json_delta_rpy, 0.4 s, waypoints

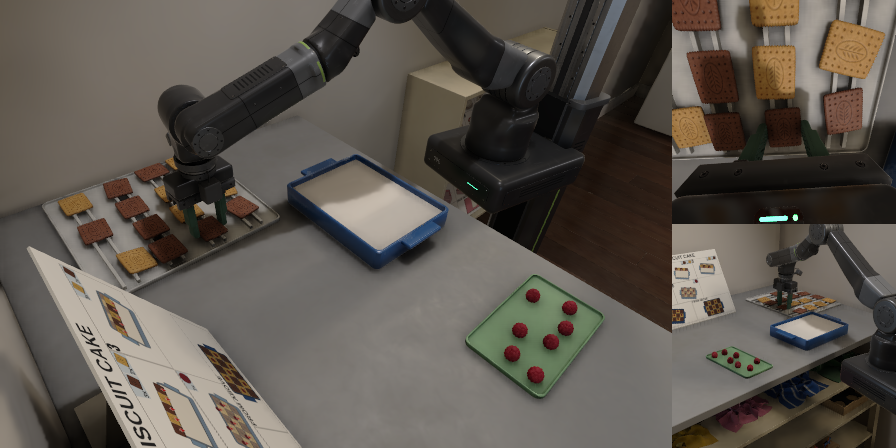R 761 -39 875, 0 0 -100, -97 -25 0, 47. Base. Camera 885 628 1419, -40 -66 -64, -87 49 4

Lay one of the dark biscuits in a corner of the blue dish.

{"arm": {"position": {"x": -38.6, "y": 28.1, "z": 38.7}, "rotation": {"roll": 0.6, "pitch": -1.9, "yaw": 13.5}, "grip": 0.40}, "base": {"forward": 0.1, "left": 0.0, "turn_left": 0.0}}
